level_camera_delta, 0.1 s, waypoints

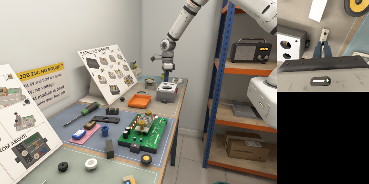R 170 306 985, 0 100 0, -1 0 100, 8. Base. Camera 357, 0 35 94, 100 1 0

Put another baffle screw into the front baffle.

R499481499500457500493 B500500500
